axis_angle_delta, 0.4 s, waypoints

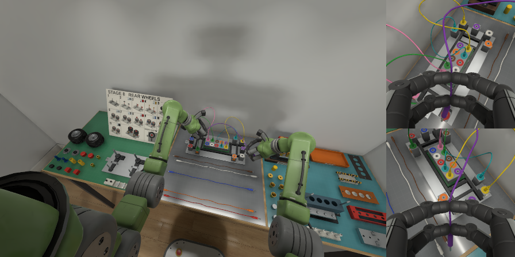R 583 -172 999, 34 47 -81, 86 -51 6, 0, tips 18 -7 131, 18 5 131, -18 6 131, -18 -8 131. L 632 71 1023, 33 -50 -80, -88 -47 -7, 0, tips 18 6 132, 18 -5 132, -18 -6 131, -18 6 132. Base. Camera 111 16 1636, 65 14 -75, 21 -98 0

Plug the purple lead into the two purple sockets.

right position: 4.0 0.6 1.6; rotation: 0.64 -0.47 -0.61 16.0; thumb: 0.0 0.4 -0.3; index: 0.0 -0.6 -0.4; middle: 0.0 -0.7 -0.4; ring: 0.0 0.7 -0.4
left position: 3.2 -4.9 1.0; rotation: -0.66 -0.39 0.63 17.6; thumb: 0.0 -1.2 -0.9; index: 0.0 1.7 -1.2; middle: 0.0 1.7 -1.2; ring: 0.0 -1.8 -1.2
base: 0.0 0.0 0.0
